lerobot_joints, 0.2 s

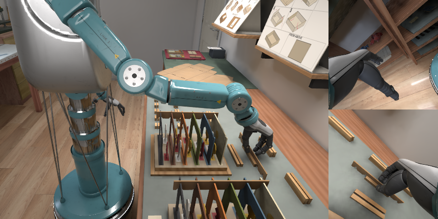R joints 40 32 -8 51 34 -51 -6, 588 -486 879, 0 0 -100, 98 -18 0, 15, tips 15 32 124, 21 62 126, 4 62 125. L joints -9 36 -64 62 -75 -32 138, 144 310 581, -1 0 -100, -100 0 1, 96, tips 15 12 123, 21 -106 124, 4 -106 125. Torso joints 398. Base. Camera 157 -939 1317, 22 84 -49, 97 -23 5
{"right_j1.pos": 39.7, "right_j2.pos": 32.2, "right_j3.pos": -7.5, "right_j4.pos": 50.5, "right_j5.pos": 33.8, "right_j6.pos": -51.5, "right_j7.pos": -5.8, "right_grip.pos": 15, "right_thumb_x.pos": 15.2, "right_thumb_y.pos": 32.1, "right_thumb_z.pos": 123.9, "right_index_x.pos": 21.4, "right_index_y.pos": 62.0, "right_index_z.pos": 125.9, "right_middle_x.pos": 4.1, "right_middle_y.pos": 61.7, "right_middle_z.pos": 125.0, "left_j1.pos": -9.0, "left_j2.pos": 36.5, "left_j3.pos": -64.0, "left_j4.pos": 61.7, "left_j5.pos": -74.7, "left_j6.pos": -31.9, "left_j7.pos": 137.9, "left_grip.pos": 100, "left_thumb_x.pos": 15.2, "left_thumb_y.pos": 12.0, "left_thumb_z.pos": 123.1, "left_index_x.pos": 21.2, "left_index_y.pos": -105.7, "left_index_z.pos": 124.2, "left_middle_x.pos": 4.1, "left_middle_y.pos": -106.2, "left_middle_z.pos": 125.3, "t1.pos": 398.2, "forward.pos": 0.0, "left.pos": 0.0, "turn_left.pos": 0.0}

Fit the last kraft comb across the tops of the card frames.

{"right_j1.pos": 39.5, "right_j2.pos": 32.2, "right_j3.pos": -7.5, "right_j4.pos": 50.7, "right_j5.pos": 33.8, "right_j6.pos": -51.5, "right_j7.pos": -5.7, "right_grip.pos": 12, "right_thumb_x.pos": 15.2, "right_thumb_y.pos": 34.1, "right_thumb_z.pos": 123.9, "right_index_x.pos": 21.4, "right_index_y.pos": 57.0, "right_index_z.pos": 124.9, "right_middle_x.pos": 4.1, "right_middle_y.pos": 59.7, "right_middle_z.pos": 125.0, "left_j1.pos": -9.1, "left_j2.pos": 36.5, "left_j3.pos": -64.0, "left_j4.pos": 61.7, "left_j5.pos": -74.7, "left_j6.pos": -31.9, "left_j7.pos": 137.9, "left_grip.pos": 100, "left_thumb_x.pos": 15.2, "left_thumb_y.pos": 12.0, "left_thumb_z.pos": 123.1, "left_index_x.pos": 21.2, "left_index_y.pos": -105.7, "left_index_z.pos": 124.2, "left_middle_x.pos": 4.1, "left_middle_y.pos": -106.2, "left_middle_z.pos": 125.3, "t1.pos": 398.2, "forward.pos": 0.0, "left.pos": 0.0, "turn_left.pos": 0.0}
